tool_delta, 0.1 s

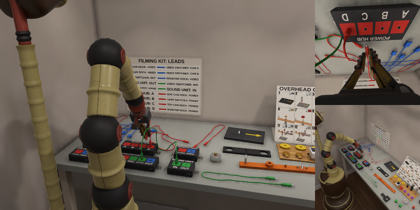R -79 600 1281, 14 86 48, -96 -1 29, 11. Base. Camera 1489, -1 33 94, 100 4 0

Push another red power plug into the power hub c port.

R510499510500500500497 B500500500
